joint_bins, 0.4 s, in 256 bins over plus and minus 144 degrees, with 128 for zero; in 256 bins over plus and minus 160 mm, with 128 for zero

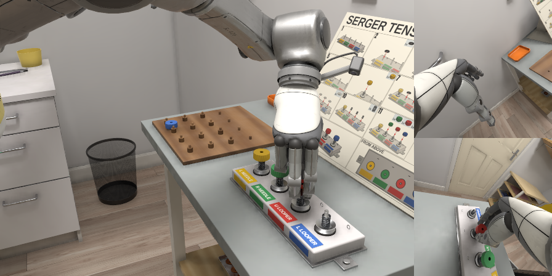R joints 107 58 -117 93 105 -97 164, 644 -389 887, 1 0 -100, -49 -87 0, 20, tips 15 32 134, 25 68 135, 7 69 135, -11 47 60. L joints 62 77 -23 123 79 -98 55, 584 338 1087, 0 0 -100, -100 0 0, 104, tips 9 10 133, 25 -112 135, 6 -113 135, -11 -113 131. Torso joints 571. Base. Camera 381 -900 1222, 20 89 -41, 97 -24 -4

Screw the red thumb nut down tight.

128 128 128 129 126 129 127 49 127 117 131 129 133 129 128 133 130 128 128 128 128 128 128 128 128 128 128 255 128 128 128 128 128 128 128 128 128 128 128 128 128 128 128 128
